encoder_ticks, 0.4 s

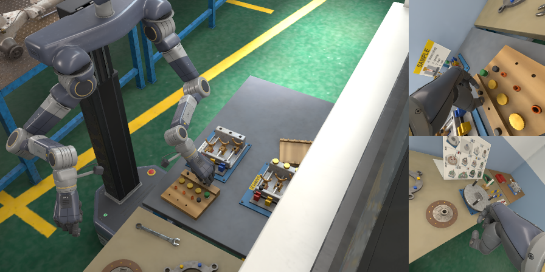R joints 107 54 -77 111 34 -83 39, 356 -521 222, 0 0 -100, 67 -75 0, 10, tips 18 29 106, 18 65 108, 6 43 74, -10 40 66, -21 39 59. L joints 0 35 -69 76 -6 -80 59, 480 -31 48, 2 21 -98, -100 10 0, 12, tips 15 -28 124, 15 -66 125, 6 -44 75, -10 -40 66, -21 -39 60. Torso joints 619. Base. Camera 1122 -849 1358, -43 55 -71, 80 60 -2
3263,2657,1166,3312,2436,1100,2489,10,18,29,106,18,65,108,6,43,74,-10,40,66,-21,39,59,2052,2442,1258,2913,1984,1135,2717,12,15,-28,124,15,-66,125,6,-44,75,-10,-40,66,-21,-39,60,619,0,0,2048

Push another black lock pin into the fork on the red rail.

3262,2657,1166,3312,2436,1100,2489,10,18,29,106,18,65,108,6,43,73,-10,40,66,-21,39,59,2053,2440,1255,2910,1984,1142,2713,2,15,-35,125,16,-59,126,6,-44,74,-10,-40,66,-21,-39,60,619,0,0,2048
